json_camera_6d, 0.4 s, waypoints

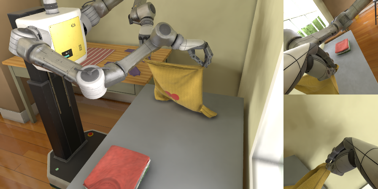R 274 -138 956, 47 77 44, 88 -37 -29, 0, tips 18 46 133, 25 59 135, 6 58 135, -11 54 131. L 12 -194 1072, 4 95 32, 7 -33 94, 0, tips 18 -48 132, 25 -61 135, 7 -60 134, -11 -56 132. Base. Camera 700, -5 -85 -53
{"right": {"position": [0.274, -0.138, 0.956], "rotation": [0.060, -0.523, 0.850, 0.881, -0.373, -0.292], "gripper": 0.000, "thumb": [0.018, 0.046, 0.133], "index": [0.025, 0.059, 0.135], "middle": [0.006, 0.058, 0.135], "ring": [-0.011, 0.054, 0.131]}, "left": {"position": [0.012, -0.194, 1.072], "rotation": [-0.996, 0.018, 0.083, 0.072, -0.326, 0.943], "gripper": 0.000, "thumb": [0.018, -0.048, 0.132], "index": [0.025, -0.061, 0.135], "middle": [0.007, -0.060, 0.134], "ring": [-0.011, -0.056, 0.132]}, "base": [0.000, 0.000, 0.000]}

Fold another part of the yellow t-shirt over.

{"right": {"position": [0.252, -0.100, 0.950], "rotation": [0.075, -0.526, 0.847, 0.893, -0.343, -0.292], "gripper": 0.000, "thumb": [0.019, 0.056, 0.129], "index": [0.023, 0.051, 0.132], "middle": [0.006, 0.056, 0.133], "ring": [-0.011, 0.054, 0.131]}, "left": {"position": [-0.012, -0.156, 1.064], "rotation": [-0.998, 0.036, 0.055, 0.039, -0.357, 0.933], "gripper": 0.000, "thumb": [0.018, -0.056, 0.130], "index": [0.023, -0.054, 0.133], "middle": [0.006, -0.058, 0.133], "ring": [-0.011, -0.056, 0.132]}, "base": [0.000, 0.000, 0.000]}
